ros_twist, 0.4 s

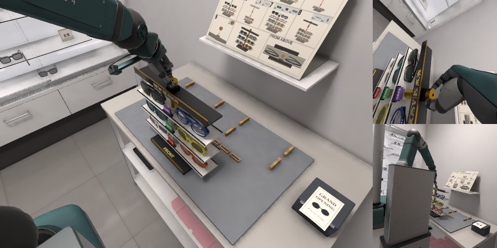R 254 -476 343, -27 -32 -91, 80 -61 -3, 14, tips 15 25 124, 16 66 125, 7 44 72. Base. Camera -196 -159 712, 54 -44 -71, -66 -75 -3

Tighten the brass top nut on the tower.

twist: {linear: {x: -0.004, y: -0.005, z: 0.001}, angular: {x: 0.55, y: -0.96, z: -1.45}}
gripper: {position: 0.000}
thumb: {thumb_x: 0.000, thumb_y: 0.000, thumb_z: 0.000}
index: {index_x: -0.001, index_y: -0.003, index_z: -0.001}
middle: {middle_x: 0.000, middle_y: 0.000, middle_z: -0.011}
cmd_vel: {linear: {x: 0.000, y: 0.000}, angular: {z: 0.000}}
